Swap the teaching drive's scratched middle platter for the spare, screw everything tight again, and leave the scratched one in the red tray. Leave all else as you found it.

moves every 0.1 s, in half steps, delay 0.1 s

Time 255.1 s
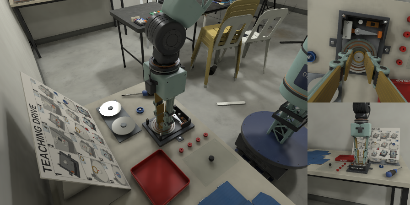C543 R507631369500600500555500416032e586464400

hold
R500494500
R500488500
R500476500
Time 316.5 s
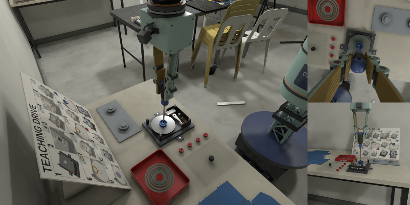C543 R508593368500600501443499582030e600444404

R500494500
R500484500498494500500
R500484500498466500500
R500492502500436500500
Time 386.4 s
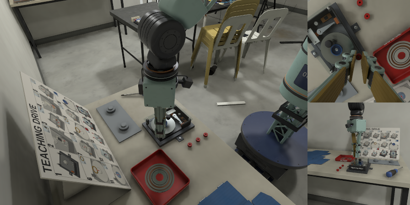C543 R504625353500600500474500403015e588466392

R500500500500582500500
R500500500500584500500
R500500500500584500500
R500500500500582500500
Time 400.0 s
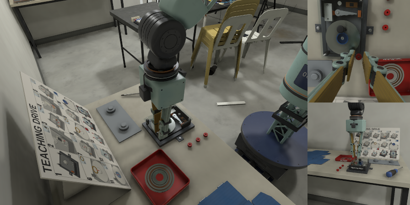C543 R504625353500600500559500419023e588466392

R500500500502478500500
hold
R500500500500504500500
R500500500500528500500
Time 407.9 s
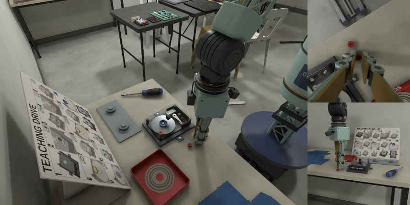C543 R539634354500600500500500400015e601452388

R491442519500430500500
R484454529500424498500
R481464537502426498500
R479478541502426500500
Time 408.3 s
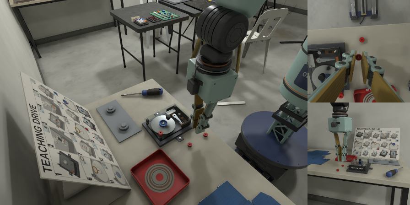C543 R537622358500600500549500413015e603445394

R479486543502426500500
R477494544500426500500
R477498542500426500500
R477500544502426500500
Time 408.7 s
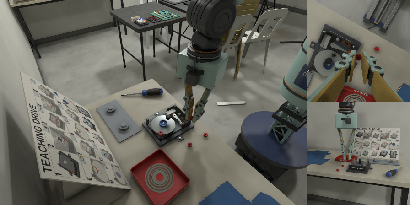C543 R532619367500600499587500451015e601444400

R479500545502426502500
R477502544502426502500
R477500546502426500500
R476500548502426500500
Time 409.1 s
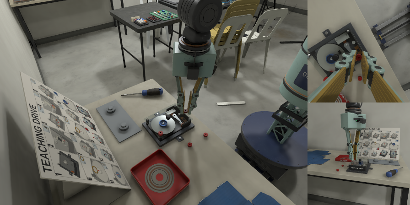C543 R527619377500600500600500505015e598445406

R474500552502426500500
R472498552500426502500
R477508544500440500500
R486518531502458500500
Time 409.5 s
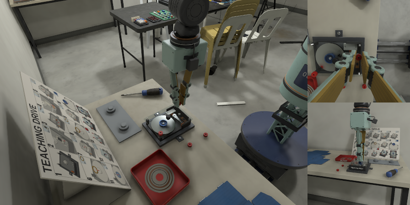C543 R522619388500600500583500555015e595446413

R491520515502476502500
hold
hold
hold
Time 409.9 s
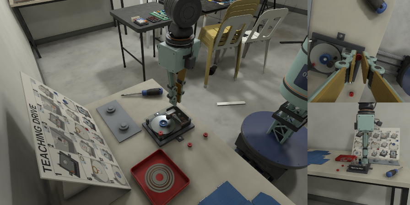C543 R520622391499600500574500567015e593447413

hold
R500506500
R500512500
R500514500
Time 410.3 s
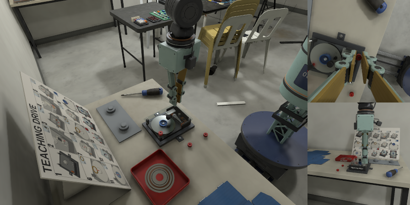C543 R520623391500600500574500567015e593448413

R500510502
R500506500
hold
hold
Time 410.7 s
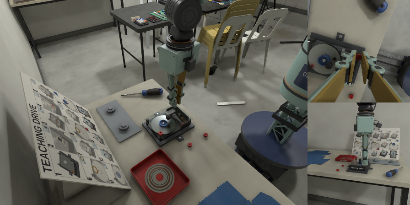C543 R520624391499600500574500567015e592449413

R500504500500532500500
R500504500500566500500
R500504500500582500500
R500504500498584500500
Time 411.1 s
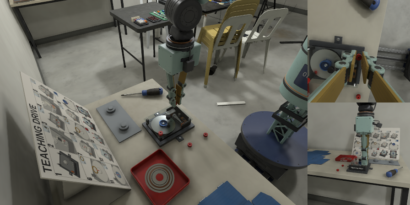C543 R520624391500600500591500541015e592449413

R500504500498582500500
R500504500500582500500
R500504500502584500500
R500504500500584500500
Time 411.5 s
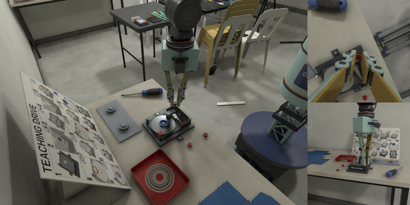C543 R520624391500600501597501474015e592449413

R500504500498582500500
R500504500498582500500
R500504500500584500500
R500502500500584500500
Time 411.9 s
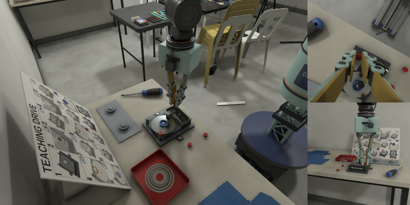C543 R521624391500600500571500429015e592449413

R500502500500584500500
R500502500500584500500
R500502500500582500500
R498502500498582500500
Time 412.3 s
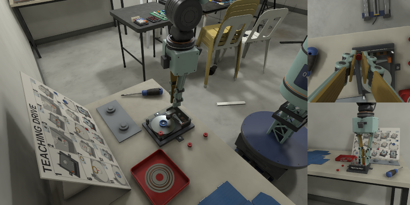C543 R521625391499600500517500401015e592449413

R498502500500582500500
R500502500500582500500
R500502500500582500500
R500502502498582500500
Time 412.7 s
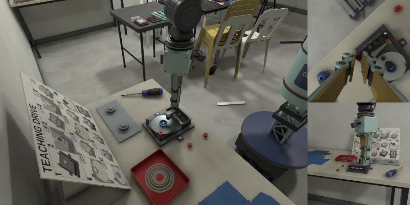C543 R521625391500600500457500410015e592449413

R500502502500582500500
R500502502500582500500
R500502500500582500500
R500502502500582500500
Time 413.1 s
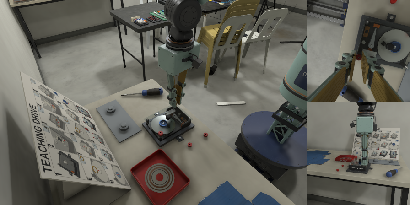C543 R520625391500600500413500450015e592449413

R500502502500582500500
R500502502500582500500
R500502502500582500500
R500502502502582500500
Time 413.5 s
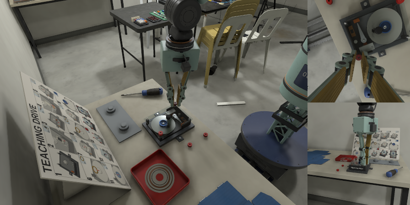C543 R520625391500600499400500509015e592449413

R500502502500582500500
R500502500500582500500
R500502502500582500500
R500502502502582500500
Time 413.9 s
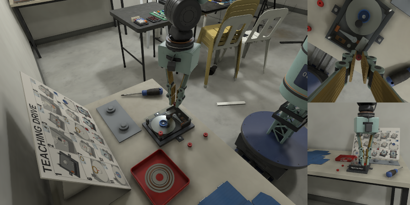C543 R520625391500600500423500564015e592449413

R500502502500560500500
R502502500500528500500
hold
hold
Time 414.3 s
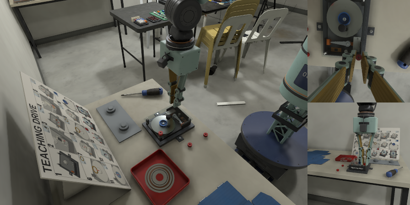C543 R520625391499600500451500587015e592449413

R500502502500498500510
R500502502500498500508
hold
hold
R500500498502492500500
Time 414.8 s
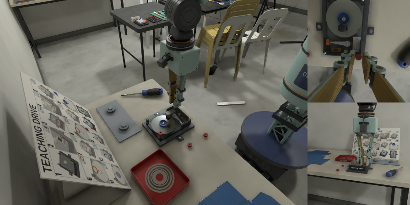C543 R520625391500600499450500587023e592449413

R500500498502462500500
R500500498500432500500
R500500502500418500500
R500500502500416500500
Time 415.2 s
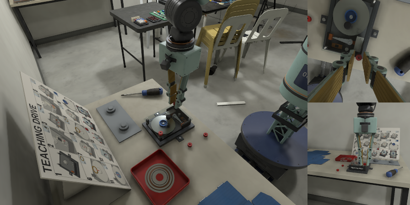C543 R520625391500600500419500559023e592449413

R500500500500416500500
R500500500500418500500
R500500500500418500500
R500500500500416500500
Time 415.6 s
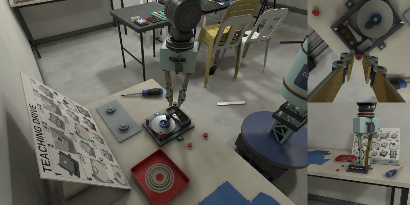C543 R520625391500600500400500501023e592449413

R500500500500416500500
R500500498500418500500
R500500500500418500500
R500500500502416500500
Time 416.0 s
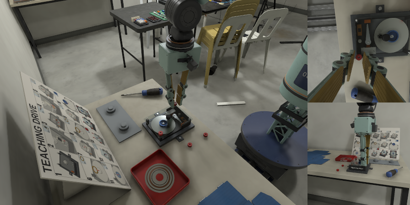C543 R520625391500600500414499450023e592449413

R500500500502416500500
R500500498500416500500
R500500500500418500500
R500500502500418500500
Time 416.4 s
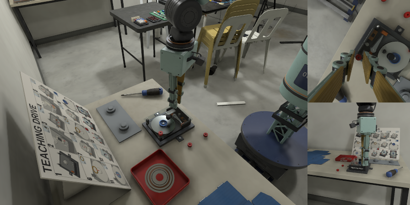C543 R520625391500600500460500409023e592449413

R500500500500418500500
R500500500500416500500
R500500500500416500500
R500500500500416500500
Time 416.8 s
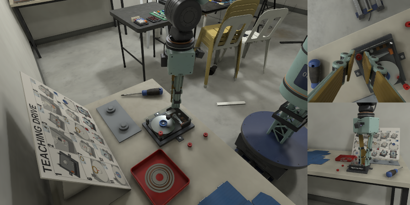C543 R520625391500600500528500404023e592449413

R500500500500418500500
R500500500502418500500
R500500500502416500500
R500500500500416500500
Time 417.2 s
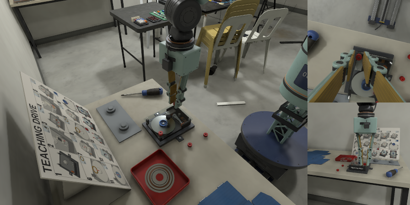C543 R520625391500600500573500432023e592449413

R500500500500418500500
R500500500500418500500
R502500498500416500500
R500500500500416500500
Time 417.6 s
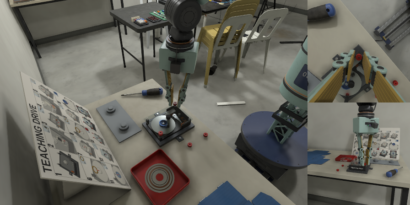C543 R520625391500600500599500487023e592449413

R500500500500418500500
R500500500500418500500
R500500500500416500500
R500500500500416500500
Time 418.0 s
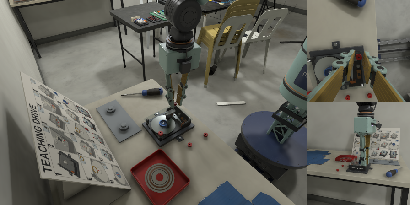C543 R521625391500600500588500547023e592449413

R500500500500418500500
R500500500500418500500
R500500500500416500500
R500500500500416500500
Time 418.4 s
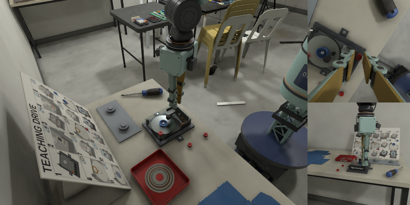C543 R520625391500600500537500593023e592449413

R500500500500416500500
R500500500500430500485
R500500500500462500500
hold
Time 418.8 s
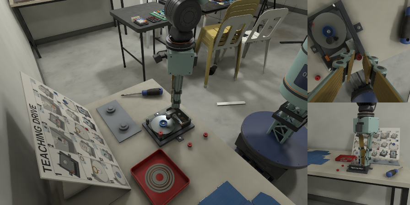C543 R520625390500600500490500600017e592449413

R500500500500500500500
hold
hold
R500500500500514500500
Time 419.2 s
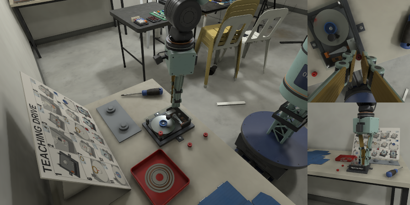C543 R520625391500600500490500599015e592449413

R500500500500544500500
R500500500500572500500
R500500500500582500500
R500500500500582500500
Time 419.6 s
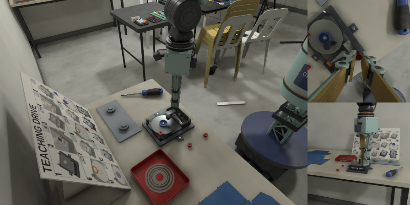C543 R520625391500600500534500594015e592449413

R500500500500584500500
R500500500500584500500
R500500500500582500500
R500500500500584500500
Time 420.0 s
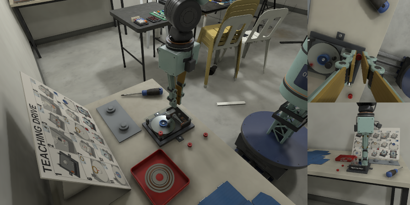C543 R520625391500600500582500557015e592449413

R500500500500584500500
R500500500500582500500
R500500500500582500500
R500500500500584500500
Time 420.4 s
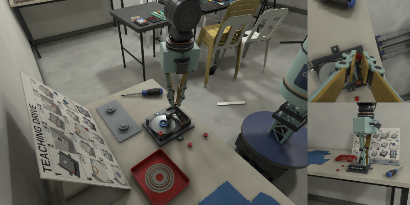C543 R520625391500600500600500491015e592449413

R500500500500584500500
R500498500500584500500
R500498500500582500500
R500498500500582500500
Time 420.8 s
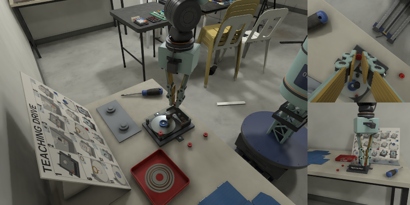C543 R520625391500600500580500440015e592449413

R500498500500584500500
R500498500500584500500
R500498500500584500500
R500498500500582500500
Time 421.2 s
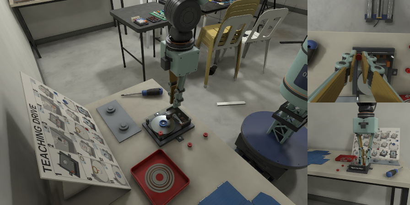C543 R520625391500600500523500403015e592449413

R500498500500582500500
R500498500500584500500
R500498500500584500500
R500498500500582500500
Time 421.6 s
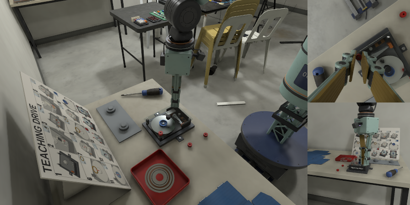C543 R520625391500600500470500405015e592449413

R500498500500582500500
R500498500500584500500
R500498500500584500500
R500498500500584500500
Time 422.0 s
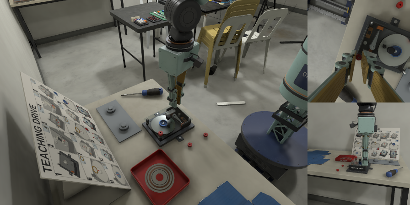C543 R520625391500600500420500440015e592449413

R500498500500584500500
R500498500500584500500
R500498500500582500500
R500498500500582500500
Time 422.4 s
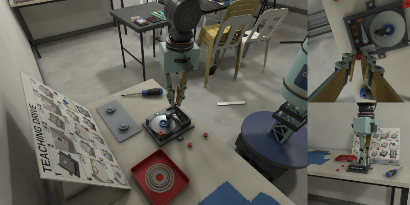C543 R520625391500600500400500505015e592449413

R500498500500584500500
R500498500500584500500
R500498500500582500500
R500498500500582500500
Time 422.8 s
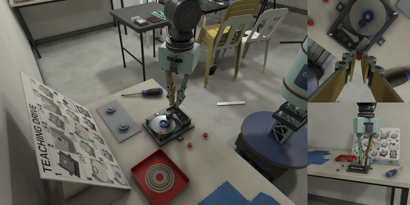C543 R520625391500600500417500556015e592449413

R500498500500584500500
R500498500500566500500
R500498500500532500500
hold
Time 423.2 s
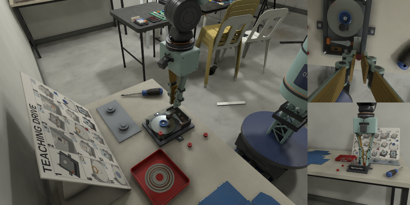C543 R520625391500600500450500587015e592449413

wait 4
R500496500
hold
hold
R500496500500500500510
R500496500500500500508
hold
